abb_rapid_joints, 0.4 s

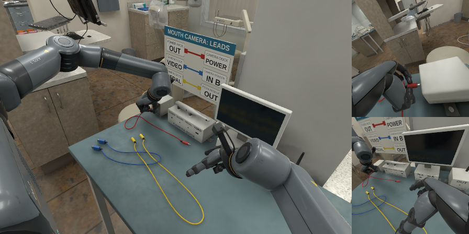R joints 73 89 -83 114 -58 37 -149, 484 -104 149, -33 60 -73, 94 18 -28, 71, tips 17 -13 122, 29 105 124, 6 44 75, -13 40 67. L joints 86 56 -99 68 -103 90 -32, 625 335 32, 22 4 -97, 39 -92 5, 0, tips 17 -36 106, 25 -57 108, 6 -45 64, -14 -43 56. Torso joints 625. Base. Camera 161 -329 586, 56 58 -59, 74 -67 3
T_ROB_R: MoveAbsJ [72.8,89.4,-82.5,113.7,-58.3,36.6,-149.1], vmax, fine, tool0;
T_ROB_R: g_MoveTo 71.0;
T_ROB_R: Set_thumb [16.9,-12.9,121.9];
T_ROB_R: Set_index [29.0,104.9,123.5];
T_ROB_R: Set_middle [5.6,44.2,75.3];
T_ROB_R: Set_ring [-13.1,40.1,67.0];
T_ROB_L: MoveAbsJ [85.6,56.4,-99.0,67.9,-103.2,89.9,-32.4], vmax, fine, tool0;
T_ROB_L: g_MoveTo 0.0;
T_ROB_L: Set_thumb [17.1,-36.3,106.3];
T_ROB_L: Set_index [24.8,-56.6,107.8];
T_ROB_L: Set_middle [5.6,-45.1,63.8];
T_ROB_L: Set_ring [-13.6,-42.7,56.1];
Set_torso [625.0];
Set_base [0.0,0.0,0.0];

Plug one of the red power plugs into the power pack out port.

T_ROB_R: MoveAbsJ [72.8,89.2,-82.6,113.4,-58.3,36.6,-149.1], vmax, fine, tool0;
T_ROB_R: g_MoveTo 70.7;
T_ROB_R: Set_thumb [16.8,-12.7,121.9];
T_ROB_R: Set_index [29.1,105.0,123.5];
T_ROB_R: Set_middle [5.6,43.5,75.8];
T_ROB_R: Set_ring [-12.9,40.1,66.9];
T_ROB_L: MoveAbsJ [85.2,54.2,-98.7,63.6,-103.3,89.3,-34.4], vmax, fine, tool0;
T_ROB_L: Set_thumb [20.3,-47.8,100.9];
T_ROB_L: Set_index [23.9,-43.8,98.8];
T_ROB_L: Set_middle [5.6,-45.2,64.6];
T_ROB_L: Set_ring [-13.5,-42.8,56.0];
